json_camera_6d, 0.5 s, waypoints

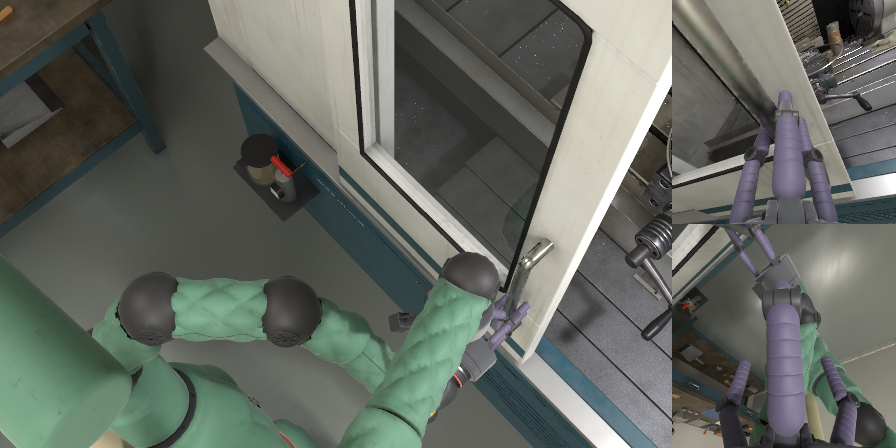R 188 169 1474, 6 39 92, 66 68 -33, 102. L 314 145 1667, 73 -64 22, 68 66 -32, 32. Camera 2778, -6 -38 -92
{"right": {"position": [0.188, 0.169, 1.474], "rotation": [0.752, -0.623, 0.216, 0.657, 0.680, -0.326], "gripper": 0.102}, "left": {"position": [0.314, 0.145, 1.667], "rotation": [-0.055, -0.385, -0.921, 0.679, 0.662, -0.317], "gripper": 0.032}}

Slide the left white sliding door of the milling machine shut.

{"right": {"position": [0.190, 0.170, 1.474], "rotation": [0.752, -0.623, 0.217, 0.657, 0.681, -0.323], "gripper": 0.102}, "left": {"position": [0.354, 0.185, 1.648], "rotation": [-0.059, -0.385, -0.921, 0.658, 0.679, -0.326], "gripper": 0.000}}
